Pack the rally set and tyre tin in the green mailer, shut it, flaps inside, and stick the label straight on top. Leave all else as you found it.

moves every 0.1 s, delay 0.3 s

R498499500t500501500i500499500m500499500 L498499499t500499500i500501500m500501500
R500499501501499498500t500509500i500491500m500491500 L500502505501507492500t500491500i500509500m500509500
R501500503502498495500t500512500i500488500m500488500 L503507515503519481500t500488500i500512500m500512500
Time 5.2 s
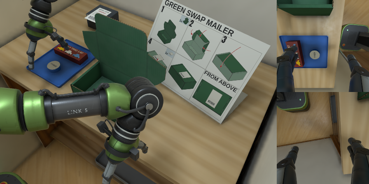C549 R491656321500600500564500577126t500425646i512574647m488574647e421580312 L419646423500600500436500423126t500575645i512426647m488426647e357557402

R503500505503498493500t500511500i500489500m500489500 L502510522504530472500t500489500i500511500m500511500
R502500507504498492500t500510499i500490499m500490499 L501508524506537470500t500489500i500511500m500511500
R500499507504498492500t500511500i500489500m500489500 L497505522508540472500t500489500i500511500m500511500
R494500507504499494500t500511500i500489500m500489500 L494503518510542475500t500489500i500511500m500511500
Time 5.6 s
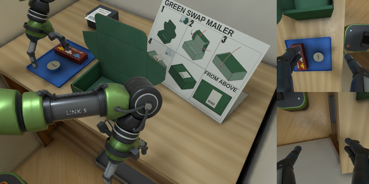C549 R492656322503600502563497578111t500435646i512563647m488563647e420580312 L420648426513599501428510432112t500565646i512436647m488436647e354562401

R490500506504500496500t500505500i500497500m500497500 L487501513512543479500t500489500i500511500m500511500
R488500506504501497500t500517500i500487500m500487500 L481499509513544483500t500496500i500503500m500503500
R489500506504500496500t500503500i500497500m500497500 L473499506515545487500t500483499i500513500m500513500
R490500508505500495500t500517498i500486499m500486499 L467499503515546491500t500498500i500502500m500502500
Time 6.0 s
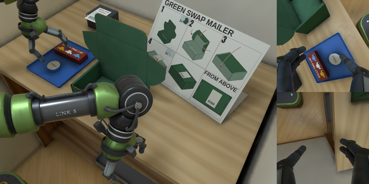C549 R492656324511599506561488579086t500448646i512551647m488551647e415583311 L420650434544590495413541474086t500552646i512449647m488449647e339574398

R491499509505500494500t500495500i500503500m500503500 L461500502516547495500t500484498i500513499m500513499
R492498509506500493500t500494500 L457501501517547499500t500505500i500497500m500497500
R493497509506499492500 L452502501517547503500
R493496509506499492500 L449503501517546507500i500494500m500494500
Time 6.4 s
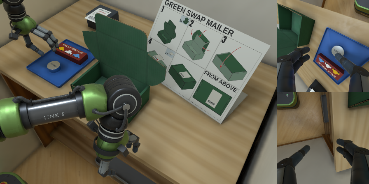C549 R489657327517598512560480577064t500460645i512541647m488541647e408586309 L410649435551584482424554536065t500541646i512458647m488458647e323584392

R493495509506499492500 L446502503517545510500
R493494509506499492500 L445502505517544513500
R493493509506499492500 L443500509517543516500
R492493509506499493500 L442499511517542519500
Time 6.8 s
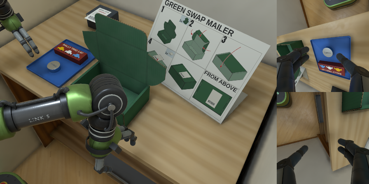C549 R487656331526595519557469576079t500451646i512548647m488548647e400589307 L393650436533591475455538581073t500546646i512455647m488455647e312588385

R492492508506500493500 L442496514517541522500
R493491507506500493500 L443493516517541524500
R492491507506500494500 L445488518517539526500
R493491506505499494500 L446484520517538528500
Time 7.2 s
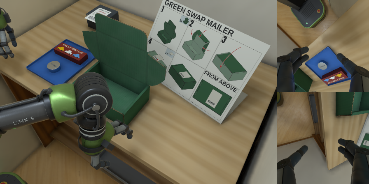C549 R485653334534590526553459574079t500451646i512548647m488548647e393590306 L372651440501599486497514599074t500546646i512455647m488455647e302591378

R494493505504499495500 L458485517514529523500
R496495502 L475490510508517514500
L490496504
hold
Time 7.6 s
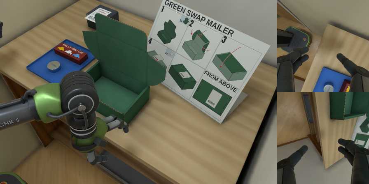C549 R483650336540586532549451572079t500451646i512548647m488548647e387591304 L353646447470595512539501592074t500546646i512455647m488455647e294592372

R500500500
hold
B503497499
B509490496
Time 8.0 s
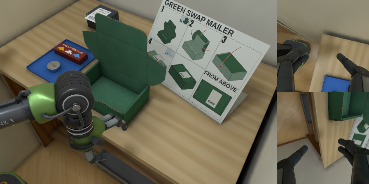C549 R483650337541585532549450571079t500451646i512548647m488548647e386591303 L351645448466593516544500590074t500546646i512455647m488455647e293592371

B518480492
B526470487
B534461484
B539455481
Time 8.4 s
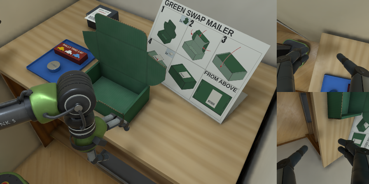C549 R486649335542585532549449571079t500451646i512548647m488548647e392591303 L356645448467593517545500589074t500546646i512455647m488455647e299592372

B543451480
B543450479
B542452480
B538456482
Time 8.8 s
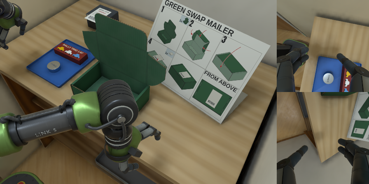C549 R509650328543585530553450568079t500451646i512548647m488548647e408591301 L383645447467593518549500587074t500546646i512455647m488455647e317592373

B534462484
B527470487
B519479491
B509489496
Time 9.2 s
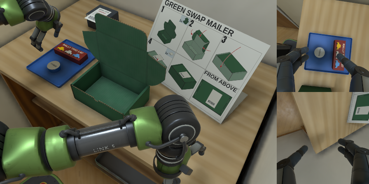C549 R535650318544585528556450565079t500451646i512548647m488548647e432591296 L416645443468593520554500584074t500546646i512455647m488455647e346592374

hold
hold
hold
hold
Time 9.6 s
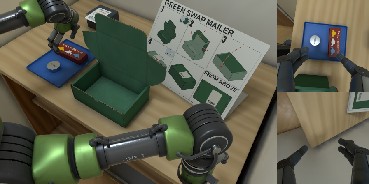C549 R545650314544586527558450564079t500451646i512548647m488548647e444591294 L430645442468593521556501583074t500546646i512455647m488455647e360592373

hold
hold
hold
hold
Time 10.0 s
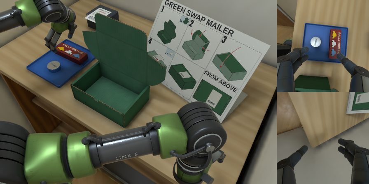C549 R543649314545585527558449564079t500451646i512548647m488548647e444591294 L427645442469593520555500583074t500546646i512455647m488455647e360592373

hold
hold
hold
L498508513
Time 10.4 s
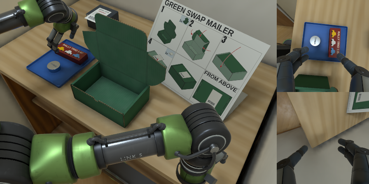C549 R544650314545585527558450564079t500451646i512548647m488548647e444591294 L428645442469593520555500583074t500546646i512455647m488455647e360592373

L497516526
L495522536
L494522538
L493522538501499500500
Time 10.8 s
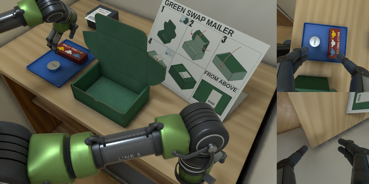C549 R544650314545585527558450564079t500451646i512548647m488548647e444591294 L428646444469593520556500583074t500546646i512455647m488455647e361592374

L494521536
L496515525
L497507512
hold
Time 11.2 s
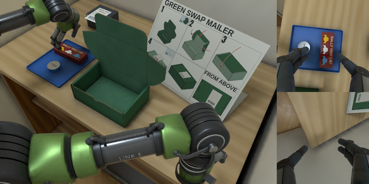C549 R544650314545585527558450564079t500451646i512548647m488548647e444591294 L426654457468593520555501584074t500546646i512455647m488455647e366591378

hold
hold
hold
hold
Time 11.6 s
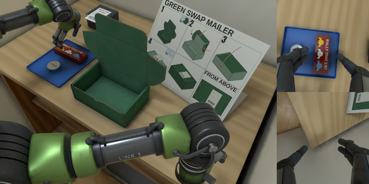C549 R544650314545585527558450564079t500451646i512548647m488548647e444591294 L426657462468593520555500584074t500546646i512455647m488455647e368591381

L500514500
L500528499
L500540499
L500540499t500496500i500504500m500504500
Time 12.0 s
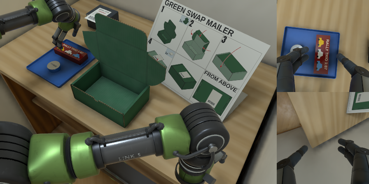C549 R544650314545585527558450564079t500451646i512548647m488548647e444591294 L426658462468593521555500584074t500546646i512455647m488455647e369591381

L500531499t500488500i500512500m500512500
L499520499i500512500m500512500
L499510499t500497500i500503500m500503500
Lt500485497i500512498m500512498
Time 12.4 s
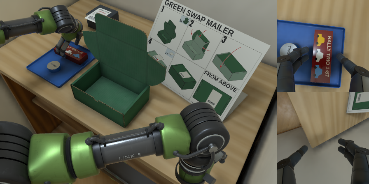C549 R544650314545585527558450564079t500451646i512548647m488548647e444591294 L426670462468592520555500584070t500544646i512457647m488457647e371591383

Lt500473491i500521495m500520495
Lt500464486i500529492m500528492
Lt500470489i500526493m500525493
Lt500474492i500523494m500523494
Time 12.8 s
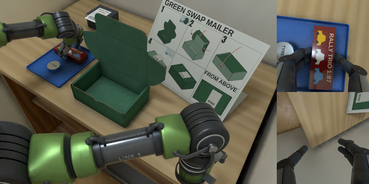C549 R544650314545585527558450564079t500451646i512548647m488548647e444591294 L426674462468593521555500584050t500534645i512466646m488466646e372590384

Lt500477493i500521495m500521495
Lt500479494i500520496m500520496
L499498499t500480495i500519496m500519496
Lt500481495i500518496m500518496
hold
L499499500t500481495m500517496
hold
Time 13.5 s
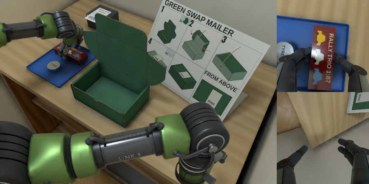C549 R544650314545585527558450564079t500451646i512548647m488548647e444591294 L426674462468593521555500584049t500532644i512466646m488466646e372590384

hold
L499485499
L498472496
L498462484
L496463468
L496467453
L495471444500501500500
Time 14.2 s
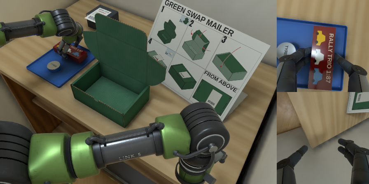C549 R544650314545585527558450564079t500451646i512548647m488548647e444591294 L426670462468593521555500584049t500532644i512466646m488466646e371591382

L497474439
L501476438
L512480441
L525485445
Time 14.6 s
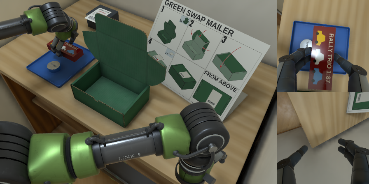C549 R544650314545585527558450564079t500451646i512548647m488548647e444591294 L425657445469593521555499583049t500532644i512466646m488466646e358592372

L540492452499500500500
L550498458
L557501463
L558502465
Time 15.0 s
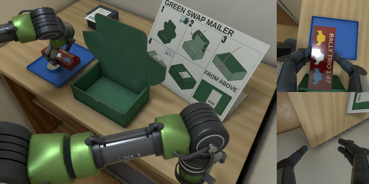C549 R544650314545585527558450564079t500451646i512548647m488548647e445591294 L430650425469593522556499583049t500532644i512466646m488466646e357592372

L558501466499500500500
L557501466
L557501466
L553501468
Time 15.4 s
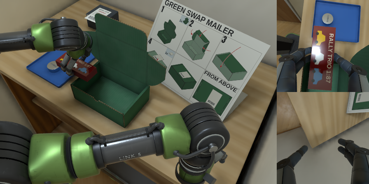C549 R544650314545585527558450564079t500451646i512548647m488548647e445591294 L447651414469593522556500583049t500532644i512466646m488466646e369591374

L537500477
L518499488
hold
hold
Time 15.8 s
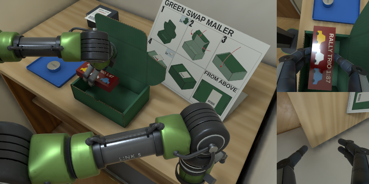C549 R544650314545585527558450564079t500451646i512548647m488548647e444591294 L469652401468592521556500583049t500532644i512466646m488466646e393586373

L498499501500501499500
Lt500482496
hold
L500501499
